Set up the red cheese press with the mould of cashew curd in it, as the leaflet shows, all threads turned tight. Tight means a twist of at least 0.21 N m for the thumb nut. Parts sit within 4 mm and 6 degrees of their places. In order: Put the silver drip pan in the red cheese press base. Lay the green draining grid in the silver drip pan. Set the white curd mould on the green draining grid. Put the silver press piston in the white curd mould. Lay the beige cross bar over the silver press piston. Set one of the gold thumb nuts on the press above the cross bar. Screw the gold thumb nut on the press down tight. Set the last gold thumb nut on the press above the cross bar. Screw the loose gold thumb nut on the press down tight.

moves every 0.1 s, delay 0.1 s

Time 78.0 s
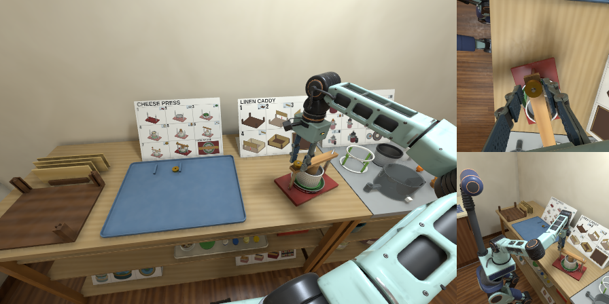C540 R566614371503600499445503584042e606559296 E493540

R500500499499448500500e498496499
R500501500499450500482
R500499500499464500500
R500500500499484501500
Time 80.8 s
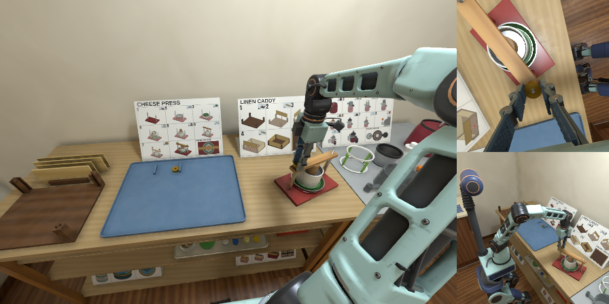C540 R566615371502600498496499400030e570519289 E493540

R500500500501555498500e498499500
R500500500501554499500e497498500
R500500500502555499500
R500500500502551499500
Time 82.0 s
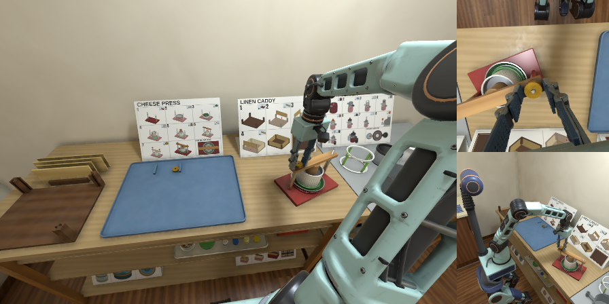C540 R566615371503600498408502460042e564516290 E493540

R501500500499449501500
R500500500499448501500
R500500500499448500500e519509498
R500500500499447500500
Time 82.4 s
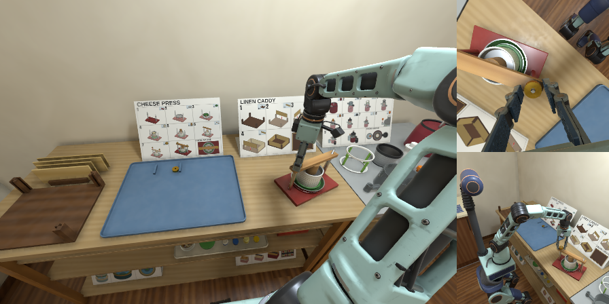C540 R566615371503600498462500408042e570518289 E493540

R500500501499447501500
R500500500499448501500
R500500500499448501500
R500500500499448500500e521516501
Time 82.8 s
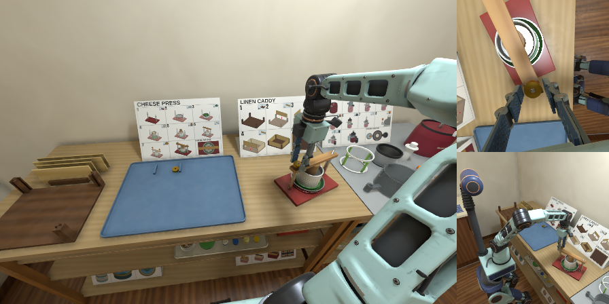C540 R566615371503600499540498408042e579523289 E493540

R499500500499448500500
R500500499499448501500
R500500500499447501500
R500500500499448500500
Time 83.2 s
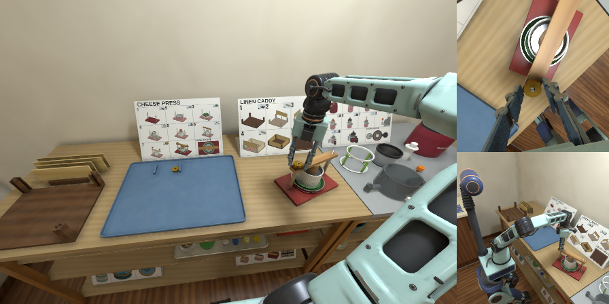C540 R566614371503600499594497465042e588530289 E493540

R500500500499448500500e518521504
R500501500499448501500
R500501500499448501500
R499500500499448500500
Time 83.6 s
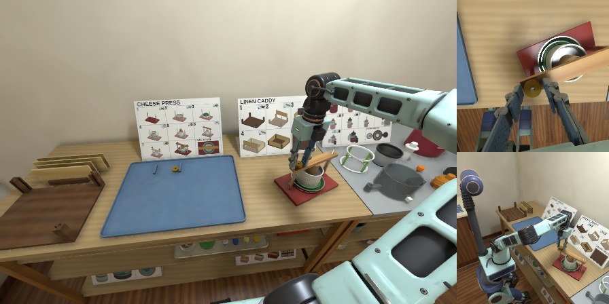C540 R566614371503600499590498543042e595539290 E493540

R499500500499447500500
R500501500498447501500e513522507
R500501499498448501500
R500501500499448501500
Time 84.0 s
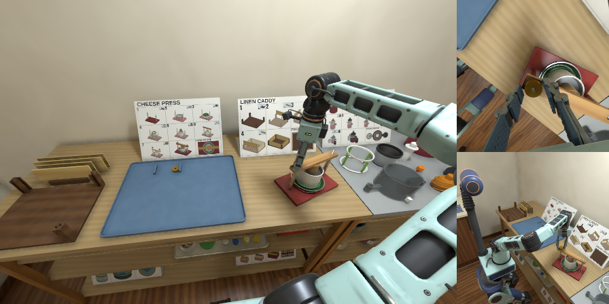C540 R566615371503600498531501595042e601547293 E493540

R500500500499447500500
R500500500499448500500e508520507
R500500500499448501500
R500501500499447501500
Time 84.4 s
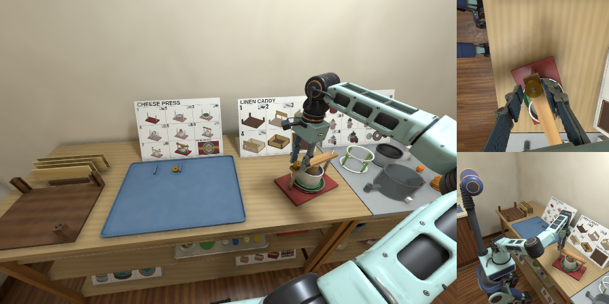C540 R566615371503600498454503589042e605556295 E493540

R500500500499447500500e500502501
R500500500499450500482
R500499500499465500500
R500501500500484501500
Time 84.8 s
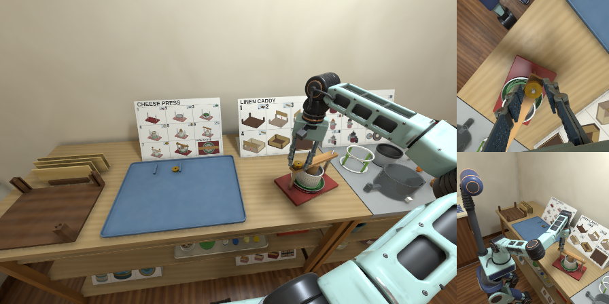C540 R566614371503600498406504533039e606559297 E493540

R500500500500515500500
R500500500500542499500
R500500500501553499500
R501500499501555499500e494483493
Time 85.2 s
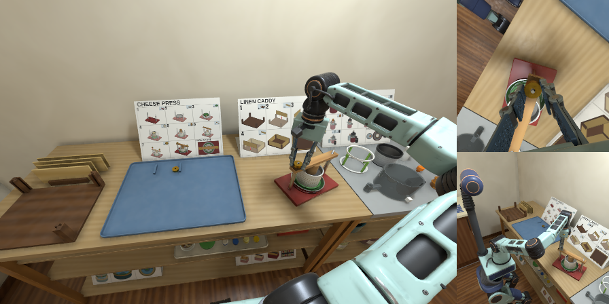C540 R566615371503600498421503561030e605557296 E493540

R501500499501555499490
R501500499501555499500
R501500499501555499500
R501500499501554499500
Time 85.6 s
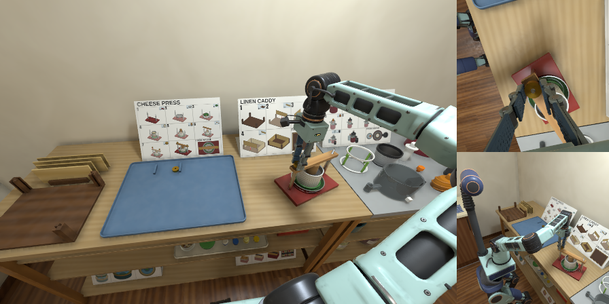C540 R566614371503600498493502600030e602549293 E493540

R501500499501555499500e489481495
R501500499501555499500
R501500499501555498500
R501499499501555498500
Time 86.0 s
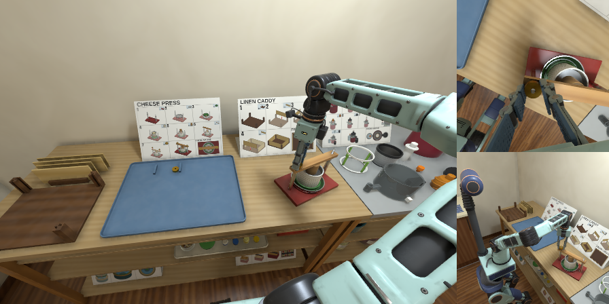C540 R566615372502600498569500572030e597541291 E493540

R501499498501555498500
R501499498501555498500e481480496
R500499498501555498500
R500499498500555498500
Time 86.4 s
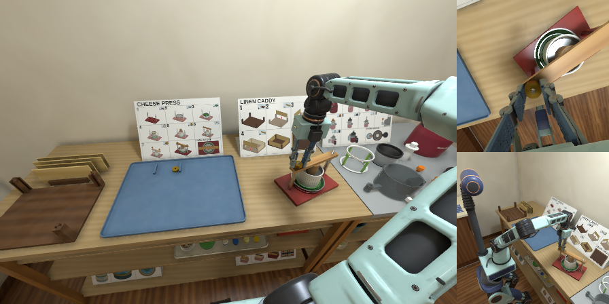C540 R566615371502600499600498497030e590532289 E493540

R500499499500554498500
R500499499500554498500
R500499499500555498500e478485501
R500500499500554498500
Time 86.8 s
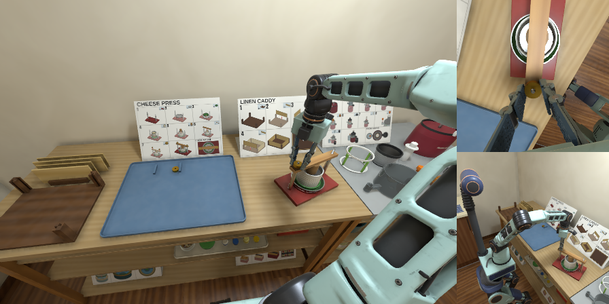C540 R566615371502600499565498424030e580524289 E493540

R499500499500555498500
R499500499500555498500
R499500499500555499500e482491502
R500500500501555499500e490495502
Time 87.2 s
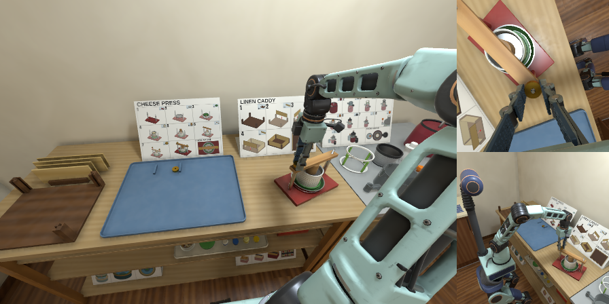C540 R566615371503600499487499401030e571519289 E493540

R500500500501554499500e493497501
R500500500501554499500
R500500500502555498500
R500500500502551498500e487494500
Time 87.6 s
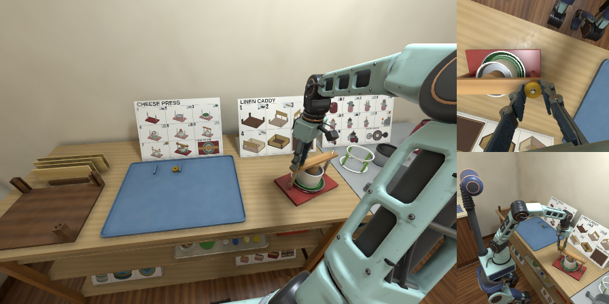C540 R566615371502600498418500443030e566517290 E493540

R500500500501532499500
R500500500501511499500
hold
hold
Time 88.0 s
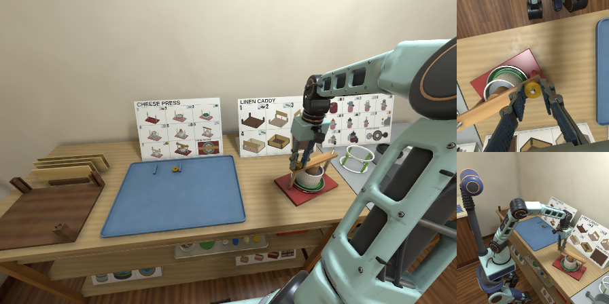C540 R566615371503600498402502478030e563516290 E493540

R500500500500498499512
R500500500500493500500
R500500500500475500500
R501500500499457500500
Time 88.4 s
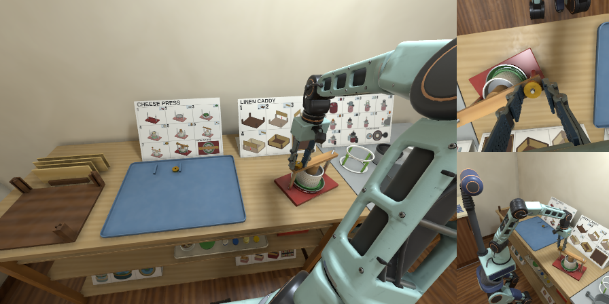C540 R566615371502600499405502469042e563516290 E493540

R500500500499448500500
R500500500499447500500e517507498
R500499500499447501500
R500500500499446501500
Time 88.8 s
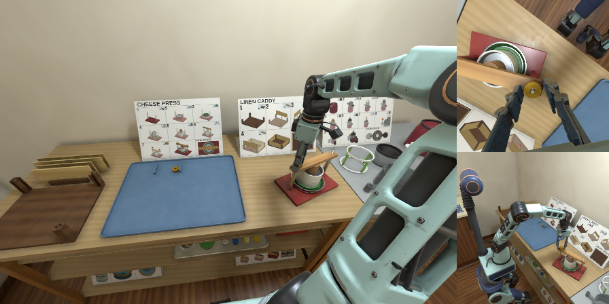C540 R566615371503600499454500411042e569518289 E493540

R500500500499446500500
R500500500499447500500
R500500500498447501500e522514500
R500500500498447501500
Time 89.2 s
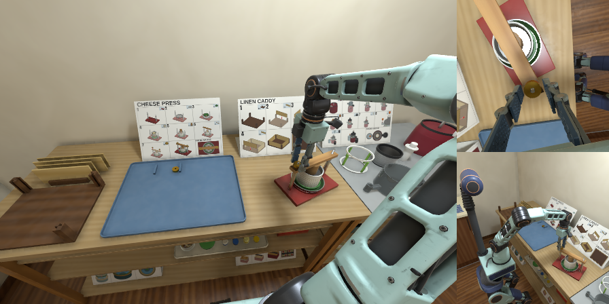C540 R566615371503600498533497406042e576522289 E493540

R500500500499447501500
R500500500499447501500
R500500500499446501500e521519501
R500501500499446501500
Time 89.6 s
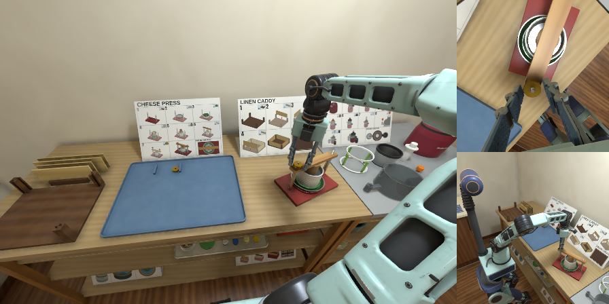C540 R566615371503600498592497460042e586528289 E493540

R500501500499447500500
R500500500499447500500e518519503
R500500500499447501500
R500501500499447501500
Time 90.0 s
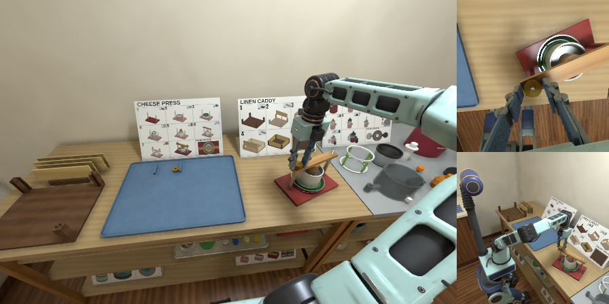C540 R566615371503600498592498540042e594537290 E493540

R500501500499447501500
R500500500499446501500e513522505
R500500499499446501500
R499500499499448500500
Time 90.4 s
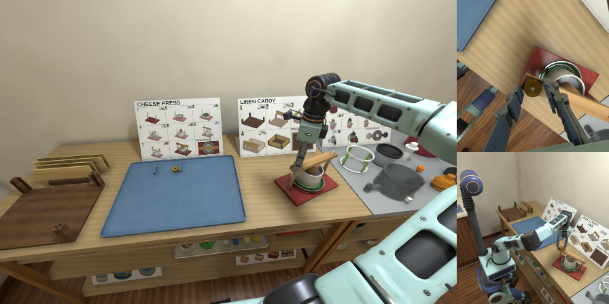C540 R566615371503600498534501594042e600546292 E493540

R499500500499447500500e509520507
R500501500499446501500
R501501500499446501500
R500500500499446500500
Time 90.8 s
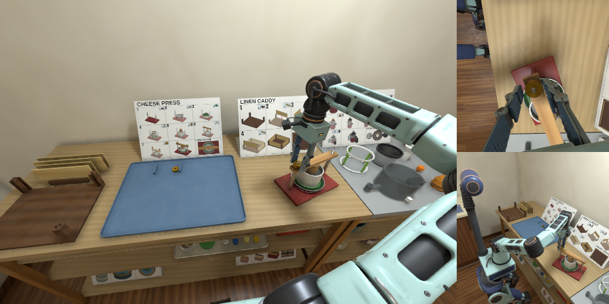C540 R566615371502600499455502589042e604554294 E493540

R499500500499447500500
R500501500499450500482e501504502
R500501500499464500500
R500500500499483500500
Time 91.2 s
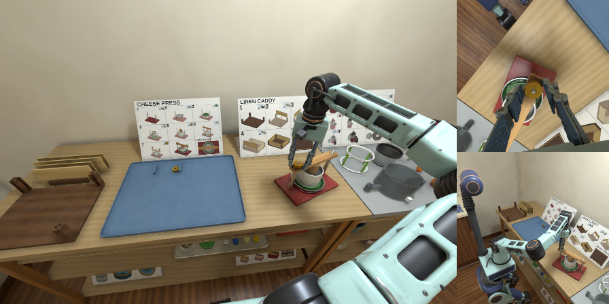C540 R566615371503600499406503533037e606559296 E493540

R500500500500514500500
R501500500501542500500
R501499500501554499500
R501499500501555499500
